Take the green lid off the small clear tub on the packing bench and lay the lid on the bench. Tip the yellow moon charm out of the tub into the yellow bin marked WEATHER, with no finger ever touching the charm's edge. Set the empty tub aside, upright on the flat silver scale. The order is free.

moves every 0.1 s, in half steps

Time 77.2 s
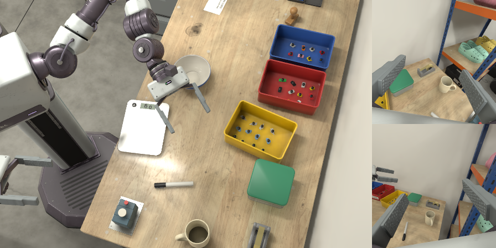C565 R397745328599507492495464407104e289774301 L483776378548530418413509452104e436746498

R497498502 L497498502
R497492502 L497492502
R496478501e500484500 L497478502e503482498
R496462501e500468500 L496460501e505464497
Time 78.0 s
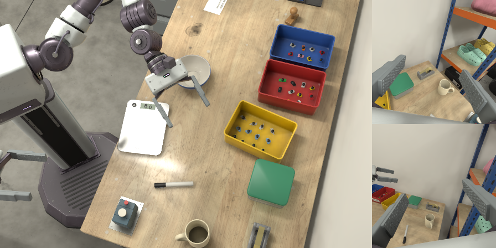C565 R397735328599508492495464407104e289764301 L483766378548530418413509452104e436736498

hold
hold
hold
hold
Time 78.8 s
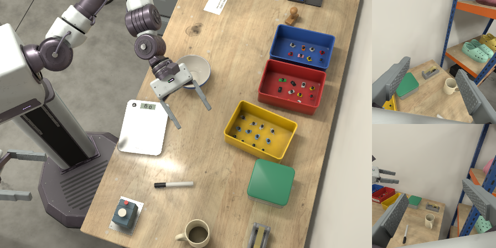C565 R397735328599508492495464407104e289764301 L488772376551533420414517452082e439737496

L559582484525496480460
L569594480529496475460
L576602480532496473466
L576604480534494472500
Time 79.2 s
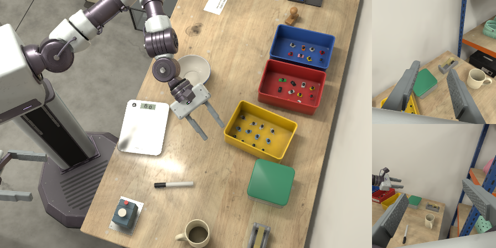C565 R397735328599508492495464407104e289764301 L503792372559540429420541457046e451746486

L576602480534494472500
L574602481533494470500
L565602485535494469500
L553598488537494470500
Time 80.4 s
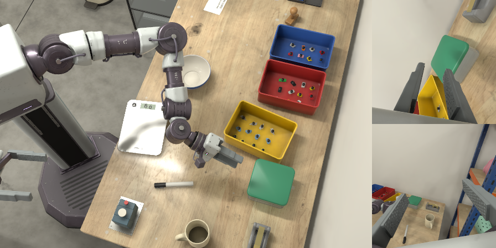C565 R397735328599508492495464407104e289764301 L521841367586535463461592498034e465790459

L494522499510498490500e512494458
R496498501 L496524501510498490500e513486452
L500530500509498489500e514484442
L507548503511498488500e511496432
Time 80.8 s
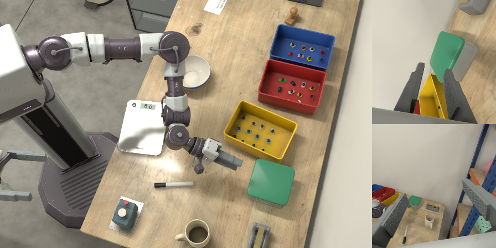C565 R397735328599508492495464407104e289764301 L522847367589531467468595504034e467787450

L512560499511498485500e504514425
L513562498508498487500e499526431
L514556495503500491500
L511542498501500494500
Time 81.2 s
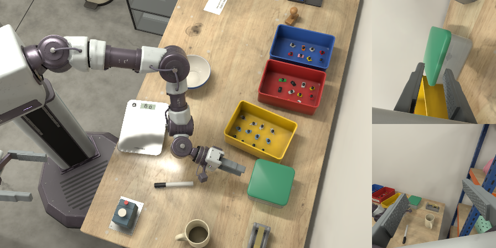C565 R397735327599508492495464407104e289764301 L525859366591525468476597508034e468791437

L506526501
L501510502
L497502502
hold
hold
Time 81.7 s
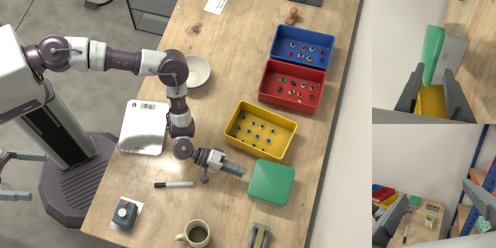C565 R397735328599508492495464407104e289764301 L526861366592525469476597508034e467794435

hold
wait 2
L495494503
hold
hold
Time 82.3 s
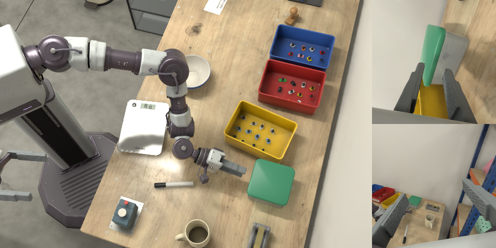C565 R397735328599508492495464407104e289764301 L526861366592525469476597508034e467794435

hold
L504498499
L512500497
L524502493
L530502491
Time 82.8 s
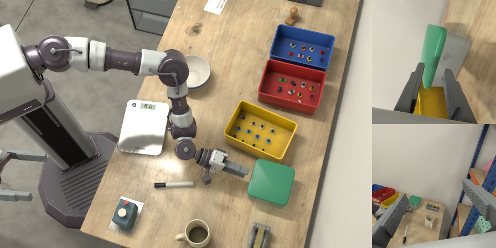C565 R397735328599508492495464407104e289764301 L529862365592525469476597508034e467794435

L527500494
L517498496
L511496498
L506498498
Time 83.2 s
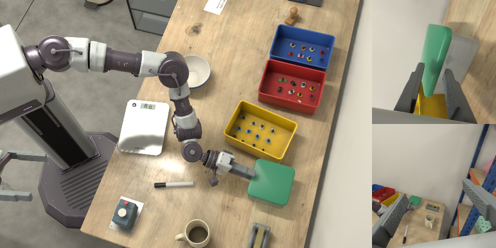C565 R397735328599508492495464407104e289764301 L534862364592525469476597508034e467795434

L506496498
L506496498
L511494495
L515492494
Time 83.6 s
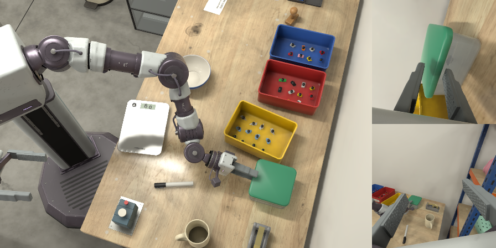C565 R397735328599508492495464407104e289764301 L536862363592525469476597508034e467795433

L524488493
L530488491
L541490486
L548494482
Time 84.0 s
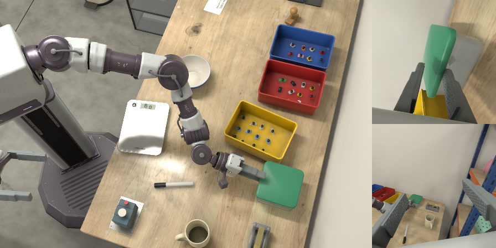C565 R397735328599508492495464407104e289764301 L543860361592525469476597508034e466796431

L554496480
L555496482
L551496482
L543496485
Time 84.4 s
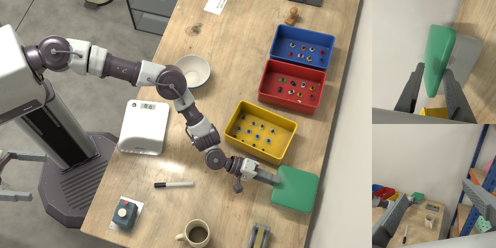C565 R397735327599508492495464407104e289764301 L555860357592525469476597508034e464799424

L531496488
L523494491
L517494493
L514494495
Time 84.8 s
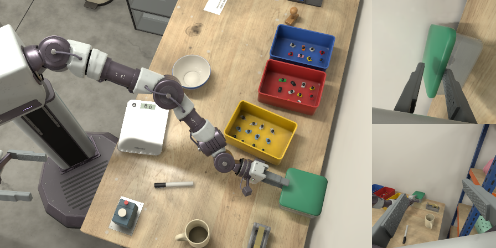C565 R397735328599508492495464407104e289764301 L561861355591526469476597508034e462802418

L514492495
L517494496
hold
hold
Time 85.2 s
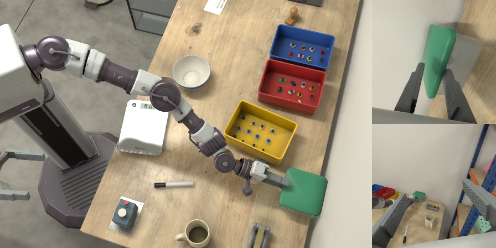C565 R396735328599507492495464407104e289764301 L561861355591527469475596509034e461803416

hold
R503500501
hold
hold
L517494496500500500500
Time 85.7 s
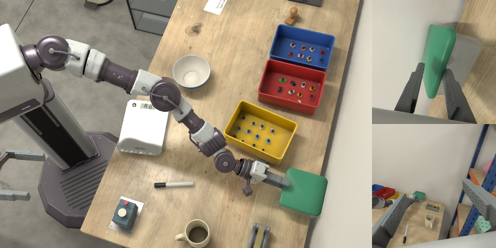C565 R396735328599507492495464407104e289764301 L561861355591528469474596509033e461803416

L517494496502500506500
L517494496502500511500
L517496496503500512500
L518496495503500512500
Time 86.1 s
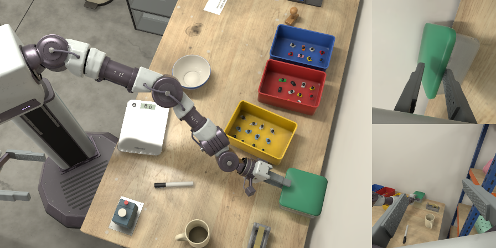C565 R396735328599507492495464407104e289764301 L561861354587538470464592513034e463799416

R503500501 L515496494502500511500
L512494497501500504500
L506494498
L500492500
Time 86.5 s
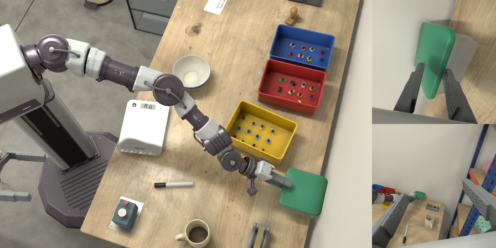C565 R397735327599508492495464407104e289764301 L561862354585544471459590515034e464796417

L494492502
L492488503
L492484503
L495478503
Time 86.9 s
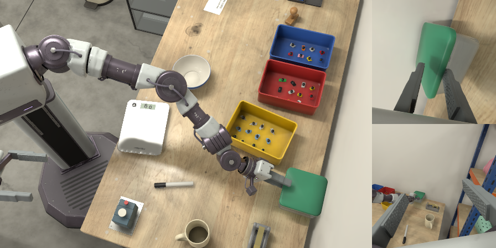C565 R397735327599508492495464407104e289764301 L561860354586542471460591514034e465795419

L496474501
L498478501
L500486500
hold
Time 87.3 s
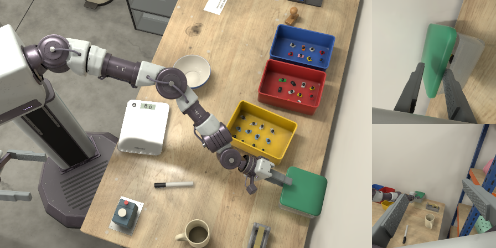C565 R397735328599508492495464407104e289764301 L561857355586542471461591514034e466793421

hold
hold
hold
L497494502
hold
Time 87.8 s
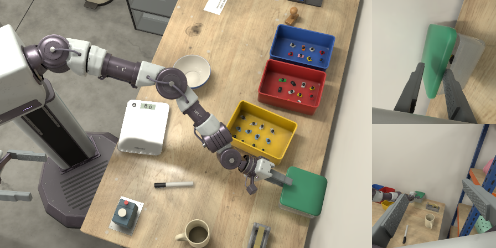C565 R397735328599508492495464407104e289764301 L561857354586542470461591514034e466793421

hold
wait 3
L496494501500500500466
hold
hold
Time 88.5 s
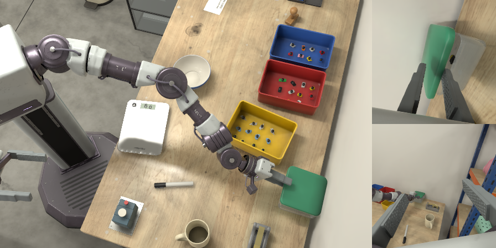C565 R397735328599508492495464407104e289764301 L561857354586542470460591514026e466792421

hold
hold
hold
hold
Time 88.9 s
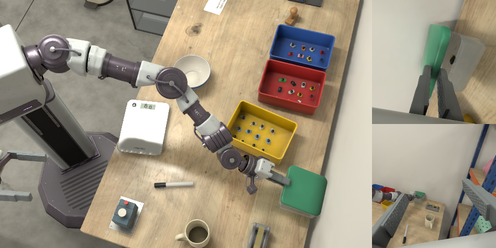C565 R397735328599508492495464407104e289764301 L561857354586542470460591514013e466792421

hold
L495496503
L491496504
L482498505
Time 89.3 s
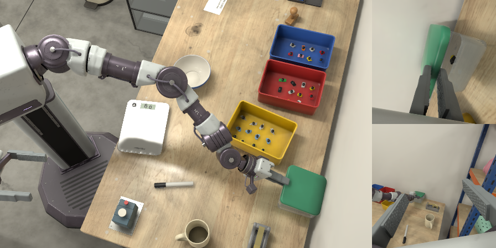C565 R397735328599508492495464407104e289764301 L561856355586542470461591513013e466792421

L470498506
L456498506
L440496505
L427496504
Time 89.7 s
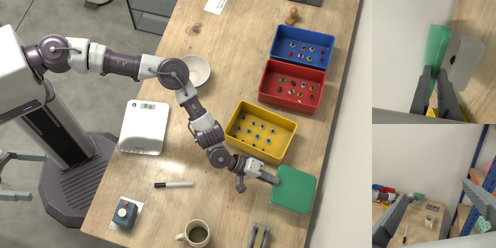C565 R397735328599508492495464407104e289764301 L551856355586541470461591513013e467790427

L419498502
L413498501
L413500501
L413500501
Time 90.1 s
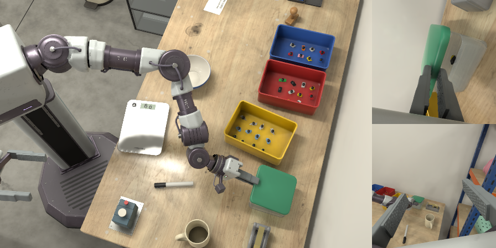C565 R397735328599508492495464407104e289764301 L534856356586541470461591513013e468788434

L413500501
L413500501
L413500501
L413500501
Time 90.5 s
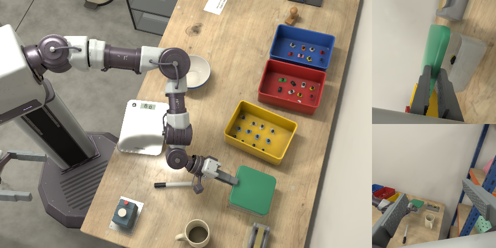C565 R397735328599508492495464407104e289764301 L517856356586541470461591513013e468788436

L413500501
L412500499
L415502500
L418502501
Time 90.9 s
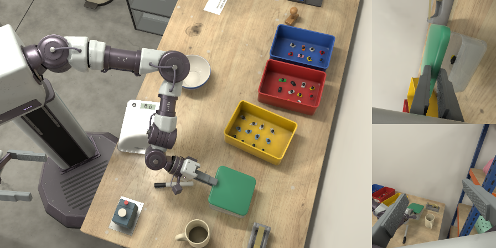C565 R397735328599508492495464407104e289764301 L500856356586541470461591513013e468790434

L428502501
L438500501
L448500502
L459490504
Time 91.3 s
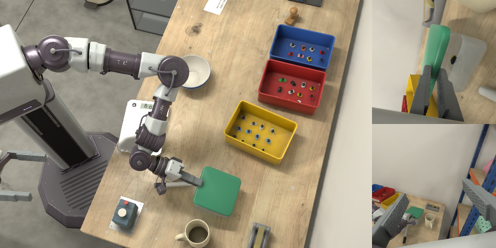C565 R397735328599508492495464407104e289764301 L488856355586541470461591513013e467793431

L469476504
L485460503
L504450502
L530450498499504498500
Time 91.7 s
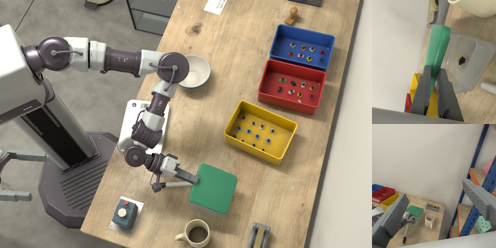C565 R397735328599508492495464407104e289764301 L487848356586542470460591514012e467795435

L561462497499508498500
L590476497499512498500
L610490497500514500500e509452530
L620494498500516500500e508452526
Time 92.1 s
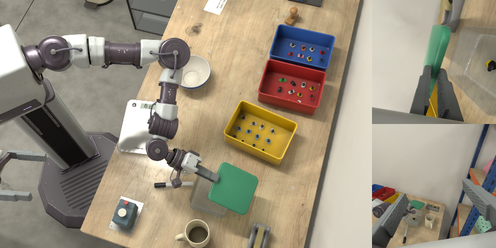C565 R397735328599508492495464407104e289764301 L506844355584541464462591517012e468788443

L623496498500516500500e504470519
L623498498500516500500
L623496496500516500500
L620498498500514500500
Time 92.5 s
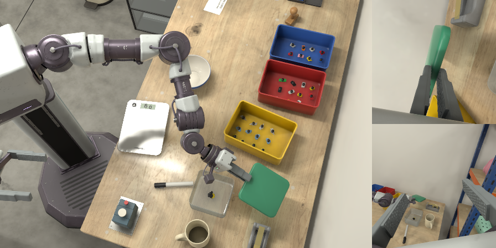C565 R397735328599508492495464407104e289764301 L532845354579542455464591521012e469784446

L615502498498514501500
L601518499499512503500
L577542498503510505500
L548568499506506508500
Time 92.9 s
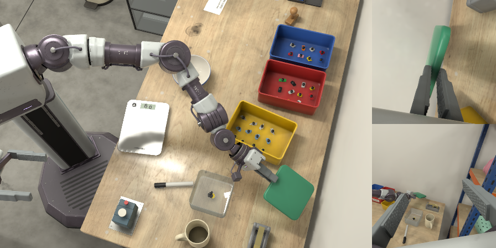C565 R397735328599508492495464407104e289764301 L551851354574544450463590525012e469787440

L522584500507504510500
L504584502507502510500
L497572502506500508500
L495554503e488528455
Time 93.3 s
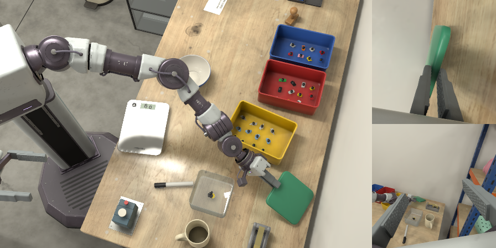C565 R397735327599508492495464407104e289764301 L553866354571550451459586529012e466795430

L494540502504500502500
L498530501
L499522498
L497514499502498503500
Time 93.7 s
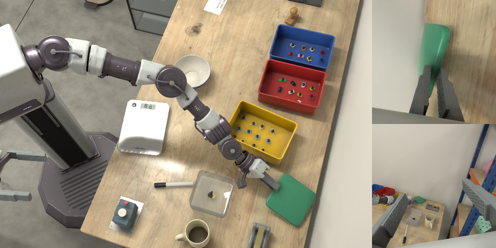C565 R397735328599508492495464407104e289764301 L553872354570551451458586529013e465799426

hold
hold
L497498502
hold
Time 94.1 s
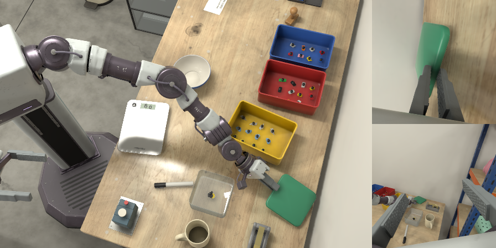C565 R397735328599508492495464407104e289764301 L553873354570552451457586529013e465799425

L497498502501500502527
hold
hold
hold
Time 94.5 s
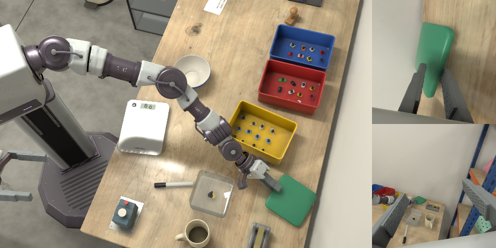C565 R397735328599508492495464407104e289764301 L553873354570553452457585530033e465799425

hold
hold
hold
L498500501505500504500
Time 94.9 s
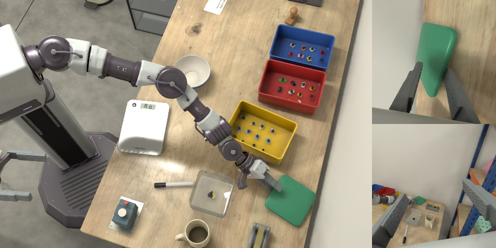C565 R397735328599508492495464407104e289764301 L553873354570553452456585530040e465799425

L497504502510500510500
L489502505515500521500
L481496511519500528500
L472470519518498529500
